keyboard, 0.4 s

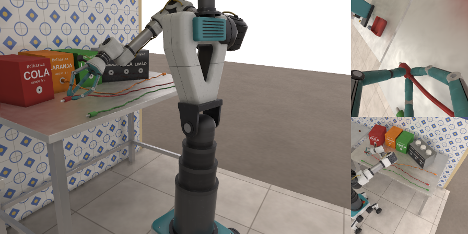R -410 294 1037, -43 62 -65, 35 78 52, 10, tips 0 -14 198, 9 3 200, -9 4 199. Base. Camera 1178, 1 33 94, 100 -4 0

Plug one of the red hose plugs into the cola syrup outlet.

> a18 r15 w12 k5 e14 j6 x10
